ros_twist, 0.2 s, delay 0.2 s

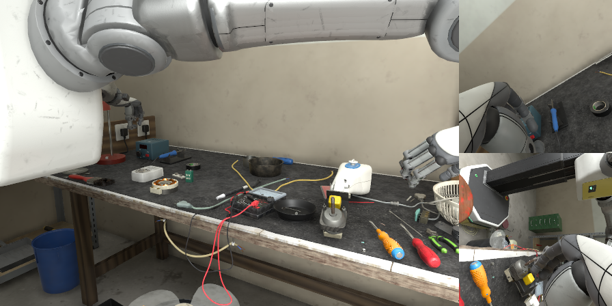R 564 -559 183, 52 42 -74, -64 77 -1, 59, tips 12 13 134, 25 88 135, 6 89 135, -11 89 132. L 698 438 202, 30 7 -95, -93 -20 -31, 5, tips 17 -35 122, 18 -67 124, 7 -47 80, -11 -44 71. Camera -220 -582 389, 82 53 -22, 54 -84 -1

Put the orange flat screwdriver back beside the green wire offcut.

right_twist: {linear: {x: -0.003, y: -0.023, z: 0.039}, angular: {x: 0.00, y: 0.00, z: 0.00}}
right_gripper: {position: 0.059}
right_thumb: {thumb_x: 0.000, thumb_y: 0.000, thumb_z: 0.000}
right_index: {index_x: 0.000, index_y: 0.000, index_z: 0.000}
right_middle: {middle_x: 0.000, middle_y: 0.000, middle_z: 0.000}
right_ring: {ring_x: 0.000, ring_y: 0.000, ring_z: 0.000}
left_twist: {linear: {x: 0.000, y: 0.000, z: 0.000}, angular: {x: 0.00, y: 0.00, z: 0.00}}
left_gripper: {position: 0.005}
left_thumb: {thumb_x: 0.000, thumb_y: 0.000, thumb_z: 0.000}
left_index: {index_x: 0.000, index_y: 0.000, index_z: 0.000}
left_middle: {middle_x: 0.000, middle_y: 0.000, middle_z: 0.000}
left_ring: {ring_x: 0.000, ring_y: 0.000, ring_z: 0.000}
